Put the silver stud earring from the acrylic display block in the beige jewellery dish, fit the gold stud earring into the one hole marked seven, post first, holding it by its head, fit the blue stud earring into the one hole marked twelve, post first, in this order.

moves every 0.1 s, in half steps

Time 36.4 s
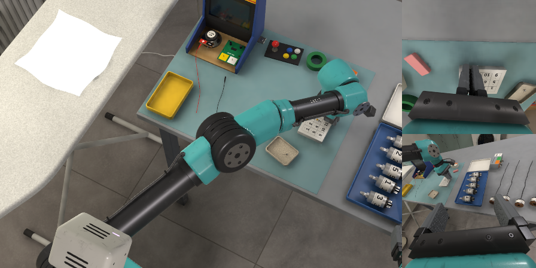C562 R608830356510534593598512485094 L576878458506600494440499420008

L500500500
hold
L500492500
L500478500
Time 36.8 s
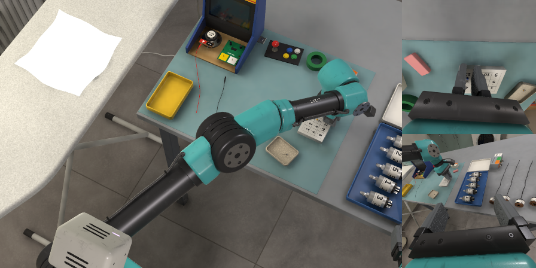C562 R608830356510534593598512485094 L576877458506600494439499420014

L496464497498500498500
L491452492495500495500
L481444484490500488500
L471440474486500479500
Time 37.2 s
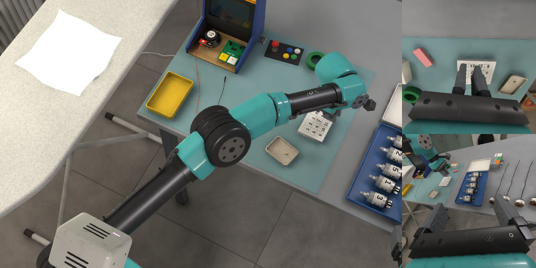C562 R608830356510534593598512485094 L574868456511599490439499420014

L463436470483500474500
L466440469480500476500
L469448471482500478500
L474456476486500481500
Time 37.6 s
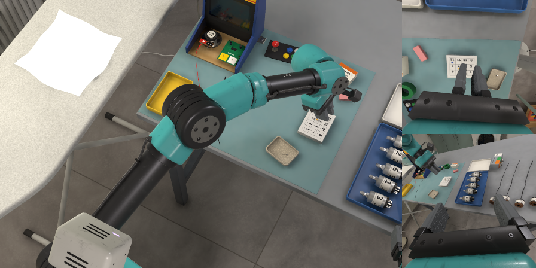C562 R608830356510534593598512485094 L567855449529593478439500420014

L479468483489500485500
L486478489492500490500
L493490494
L496494497
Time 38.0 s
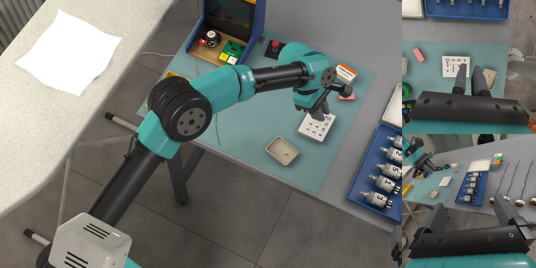C562 R607830356510534593598512485094 L564850446536589473440501420014

L500500500498500500500
L500500500
hold
hold
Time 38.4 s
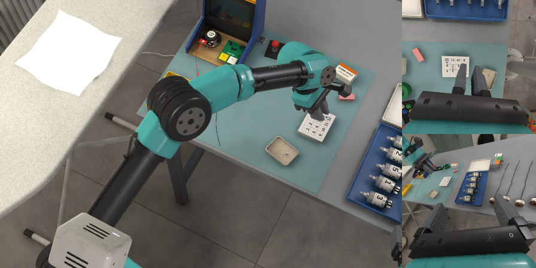C562 R607830356510534593598512485094 L564850446536589472440500420014

hold
hold
hold
hold
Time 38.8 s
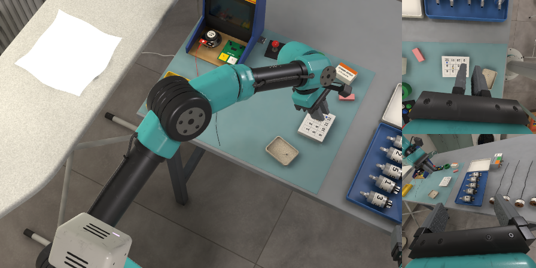C562 R608830356510534593598512485094 L564850446536589472440500420014

hold
hold
